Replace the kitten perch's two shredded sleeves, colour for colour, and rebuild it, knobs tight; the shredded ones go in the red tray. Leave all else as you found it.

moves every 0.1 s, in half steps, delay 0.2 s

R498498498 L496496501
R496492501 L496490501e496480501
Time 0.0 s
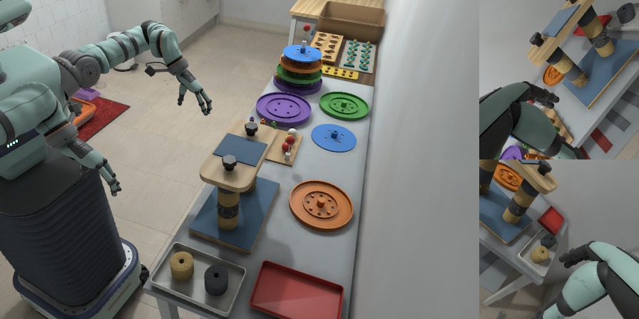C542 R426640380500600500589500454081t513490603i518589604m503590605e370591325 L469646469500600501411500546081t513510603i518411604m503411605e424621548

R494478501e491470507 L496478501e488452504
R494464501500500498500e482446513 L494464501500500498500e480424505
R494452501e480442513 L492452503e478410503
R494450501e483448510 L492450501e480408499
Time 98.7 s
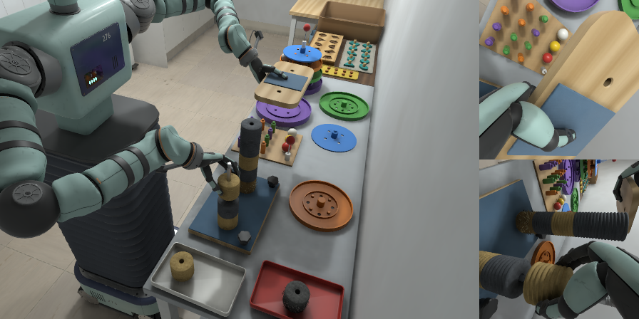C542 R498658396553577464556500583048t512509604i518570605m503570605e419608334 L538626478588500453500400500015t513474604i518447605m504447605e478589564

R496510501
hold
hold
hold
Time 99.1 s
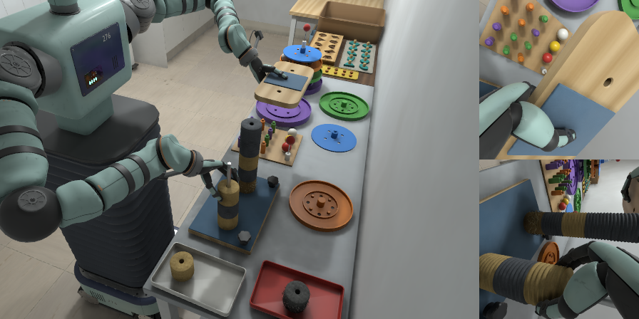C542 R498662396554576464556500583048t512509605i518570605m503570605e418613335 L538626478588500453500400500015t513474604i518447605m504447605e478589564

R498500500500498500500t502509500i500494500m500497500
Rt501500500i500500501m500499500
R498498498t500499500i500501500m500501500
R498498498500502502500t500499500i500502500m500502500
Rt500499500i500502500m500502500
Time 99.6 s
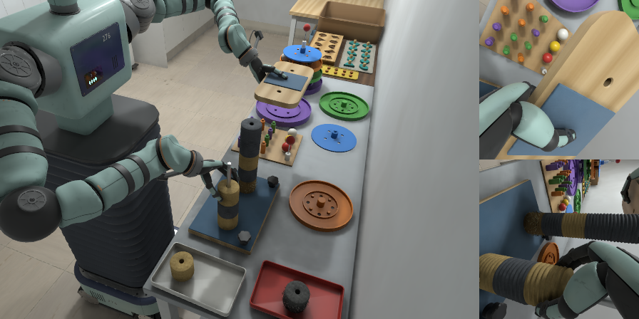C542 R498662397554576465555500584051t512507605i518571606m503571605e418613335 L538626478588500453500400500015t513474604i518447605m504447605e478589564

R494494501t500498500i500502500m500503500
R485478508t501492500i500508500m500508500
R476458515t501490500i500509500m500509500
R469442524t501493500
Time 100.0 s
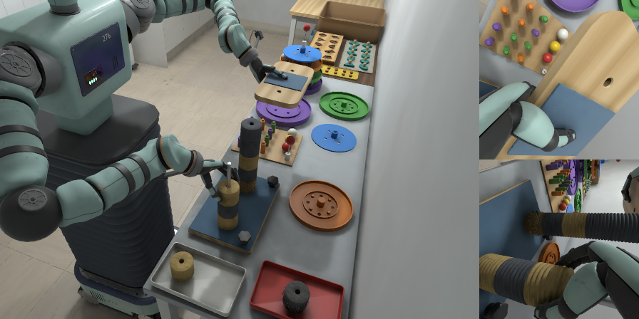C542 R497662397553577464556500583055t511506605i518573606m503573605e418613335 L539626478588500453500400500015t513474604i518447605m504447605e478589564

R468432535
R479426549
R490424560
R497426567
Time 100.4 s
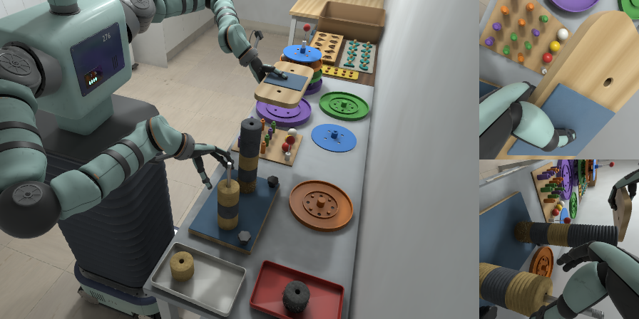C542 R492651402553577464556500583072t512497605i518582606m503582605e420608335 L538626478588500453500400500015t513474604i518447605m504447605e478589564

R506428572
R518436574
R532446574
R546460570
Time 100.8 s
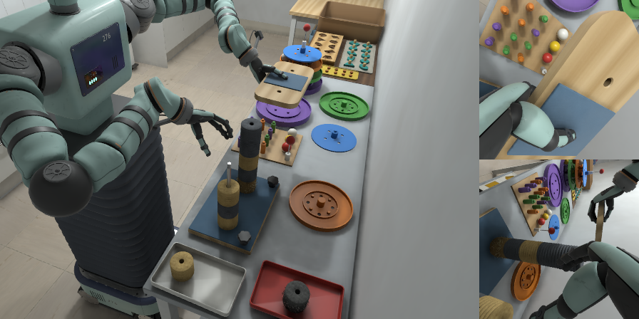C542 R492633418553577464556500583073t512497605i518582606m503582605e438600346 L539626478588500453500400500015t513474604i518447605m504447605e478589564

R551474562 Lt500486495i499510497
R542484545
R528490528
R512494513
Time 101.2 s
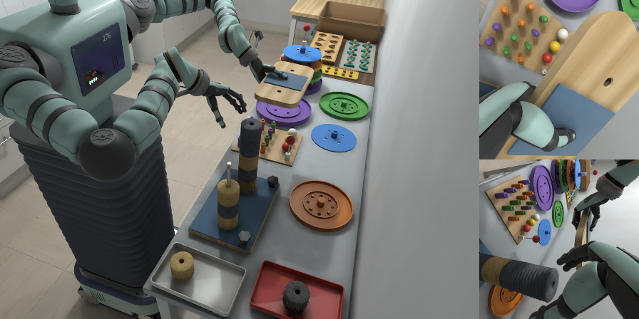C542 R502626433553577464556501583073t512497605i518582606m503582605e449597359 L539626478588500453500400500015t513474604i518447606m504447605e478589564

hold
hold
hold
hold
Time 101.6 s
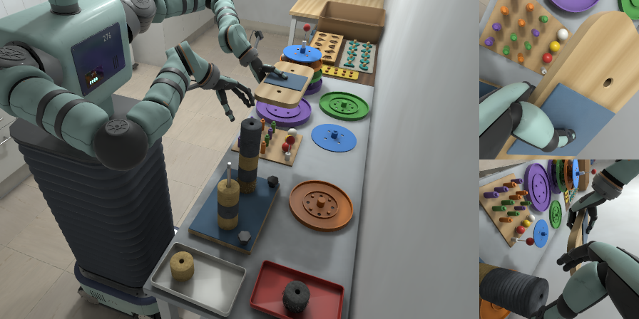C542 R505626436553577464556500583073t512497605i518582606m503582605e450597361 L538626478588500453500400500015t512474604i518447606m504447605e478589564

hold
R507512493
R516528486
R520536481
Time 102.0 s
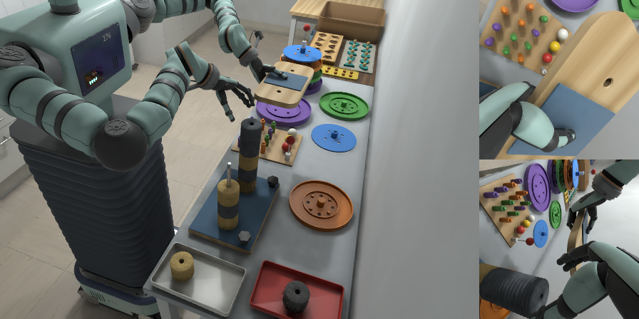C542 R506627436553577464556500583073t512497605i518582606m503582605e450598361 L539626478588500453500400500015t512474604i518447606m504447605e478589564

R520536481t500502500i500499500m501497500
R518530483t500508500i500493500m501492500
R512524486t500511500i500490500m500488500
R505512493t500511500i500490500m500488500
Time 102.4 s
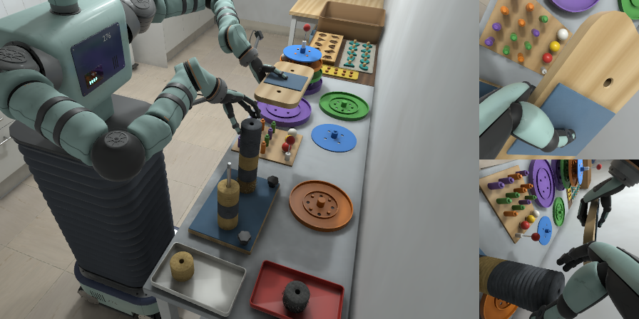C542 R511635432553577464556500583067t513499605i518580606m504579605e448603360 L539626478588500453500400500015t512474604i518447606m504447605e478589564

Rt500510500i500491500m500495500
Rt501500500i500501500m500500499
Rt501507500i499500500m500498500
R498494498t501514499i499495499m500495499
R498472498t501518498i500490499m500494499e504478499
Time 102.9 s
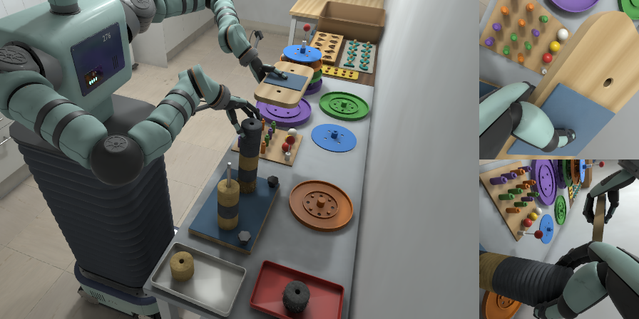C542 R512637431553577464556500583054t513506605i518572606m503571605e448604360 L538626478588500453500400500015t512474604i518447606m504447605e478589564

R496448499m500494499e506462497
R493436493t500519498i500489499m500491499
R489436481
R477456453m500491499
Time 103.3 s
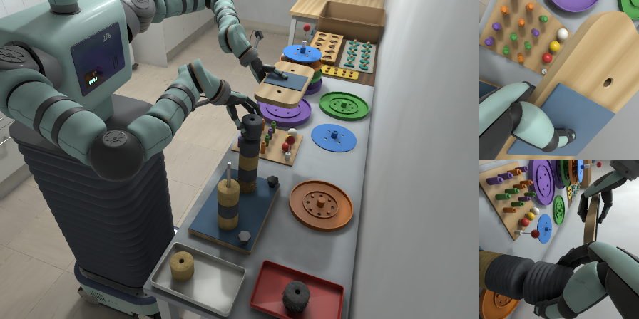C542 R512630431553577464556500583049t513509605i518571605m504570605e449597359 L539626478588500453500400500015t512474604i518447606m504447605e478589564

R465480422
R459494405
R456496399
R456496403
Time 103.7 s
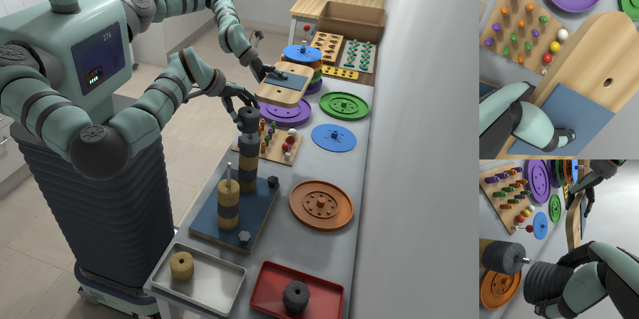C542 R508623422553577464556500583048t513509605i518570605m503569605e443594350 L539626478588500453500400500015t512474604i518447606m504447605e478589564

R462498414
R471508439
R483512466
R494508485
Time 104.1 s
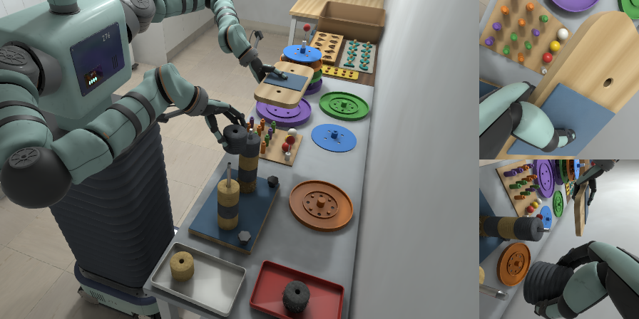C542 R500623401554577465555500583048t513509605i518570605m503569605e425592335 L538626478588500453500400500015t512474604i518447606m504447605e478589564

R497502496
hold
hold
R496506499
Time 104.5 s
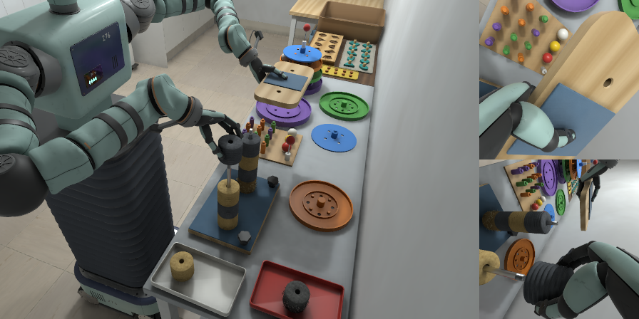C542 R498625396553577464556500583048t513509605i518570605m503569605e421593332 L539626478588500453500400500015t512474604i518447606m504447605e478589564

R494518499
R496518499
R498514500
R498512500
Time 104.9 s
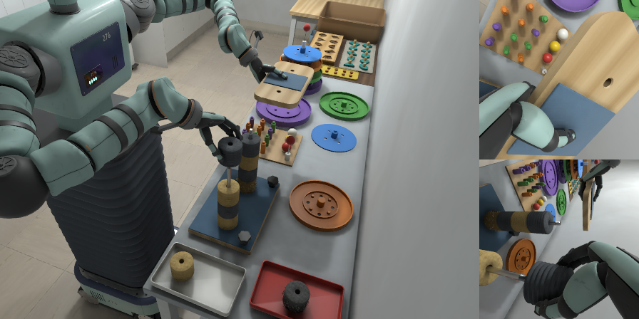C542 R498627396553577464556500583048t513509605i518570605m503569605e420594332 L538626478588500453500400500015t512474604i518447606m504447605e478589564

R496510501
R496506501
hold
hold
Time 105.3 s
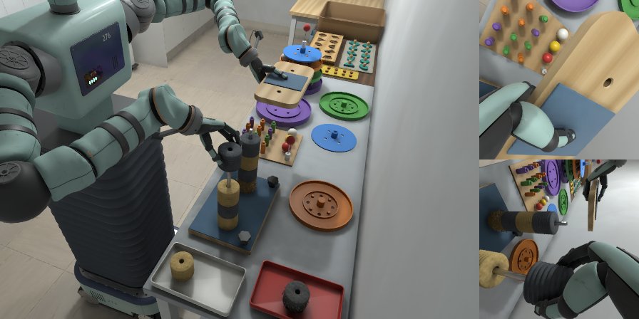C542 R498631396553577464556500583048t513509605i518570605m503569605e420597332 L539626478588500453500400500015t512474604i518447606m504447605e478589564

hold
R496522501
R496550501
R496566501
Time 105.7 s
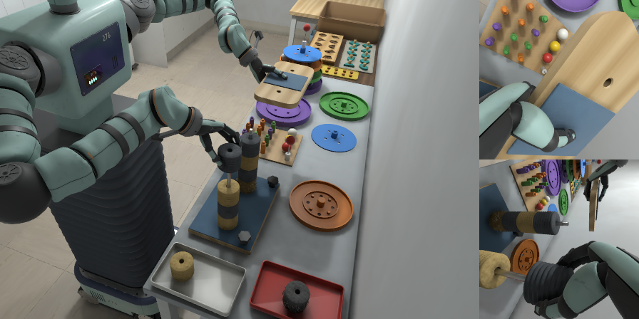C542 R498632396553577464556500583048t513509605i518570605m503569605e420597333 L538626478588500453500400500015t512474604i518447606m504447605e478589564

R496568499
R496554501
R496534501
R496516501
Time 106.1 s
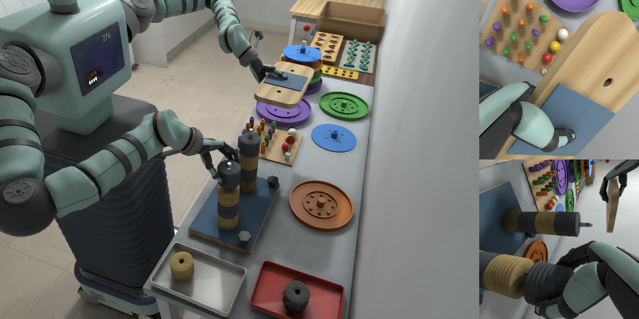C542 R498648396553577464556500583048t513509605i518570605m503569605e418608334 L539626478588500453500400500015t512474604i518447606m504447605e478589564

hold
hold
hold
Rt501514499i500493500m500494499
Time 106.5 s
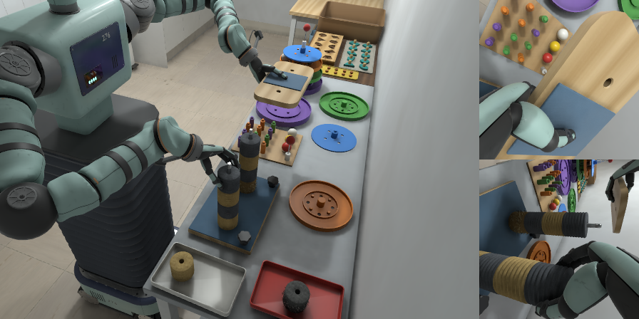C542 R498650396553577464556500583048t512509605i517570605m503569605e418610334 L538626478588500453500400500015t512474604i518447606m504447605e478589564

R498500498500498500500t500505500i500498500m500498500
Rt500499500i500501500m500501500
R498498498500502500500t500499500i500501500m500501500
Rt500499500i500502500m500502500
R494494501t500498500i500502500m500502500
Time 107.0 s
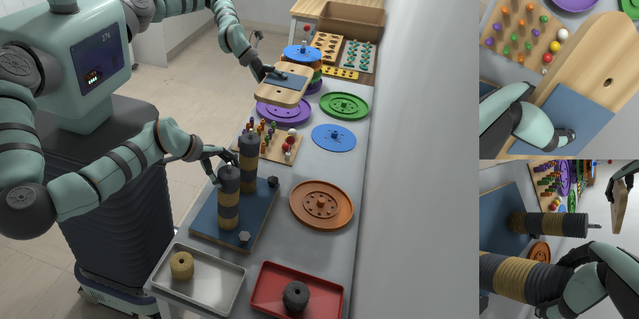C542 R498650396554577464556500583052t511506605i517571605m503571605e418610334 L538626478588500453500400500015t512474604i518447606m504447605e478589564

R485478508t501495500i500505500m500506500
R476460517t501489500i500510500m500510500
R468448533t501492500i500508500
R466446549
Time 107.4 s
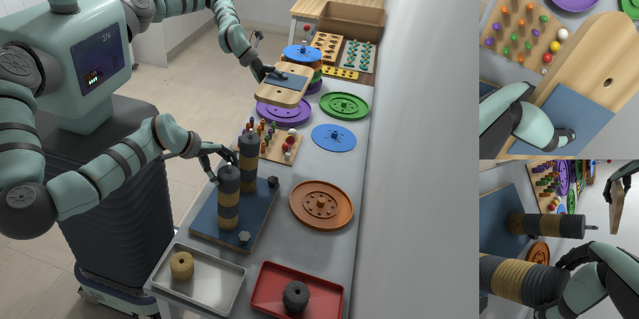C542 R496647398553577464556500583059t512503605i517575605m503575605e418609334 L539626478588500453500400500015t512474604i518447606m504447605e478589564

R478464574m501501500
R492484592
R513492597e584514571
R531496593
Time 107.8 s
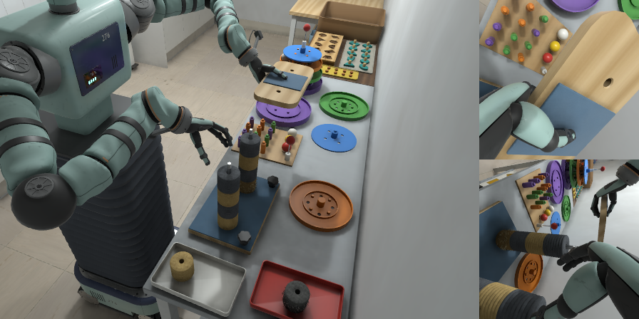C542 R491639411553577464556500583072t512497605i517582605m503582605e425607338 L538626478588500453500400500015t512474604i518447606m504447605e478589564

R545496581
R554496567
R545496546
R530496528
